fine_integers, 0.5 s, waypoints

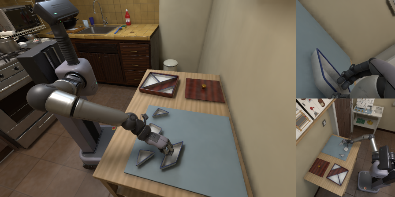R 567 -434 44, 32 -16 -93, 84 -40 36, 15, tips 13 26 104, 20 53 105, 6 53 105, -9 34 56. Base. Camera 527 -706 577, -6 75 -66, 100 3 -5
56675,-43363,4428,23836,15042,2735,1464,1261,2564,10435,1994,5282,10504,569,5295,10520,-870,3382,5555,0,0,0

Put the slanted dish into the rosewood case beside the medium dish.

56718,-43365,3012,23911,14953,2781,1231,1258,2782,10386,1992,5021,10503,547,4975,10515,-770,3382,5556,-15,36,0
